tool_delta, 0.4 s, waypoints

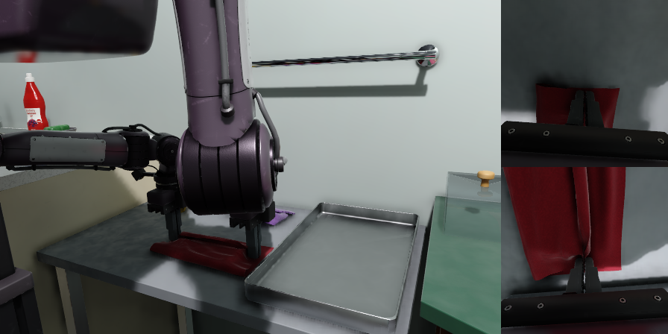R -7 367 721, 1 100 1, 47 -1 88, 3. L -196 366 821, 0 100 1, 47 -1 88, 3. Base. Camera 1104, -1 25 97, 100 4 0

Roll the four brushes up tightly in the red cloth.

R500480500500500500502 L500479502500500500501 B500500500
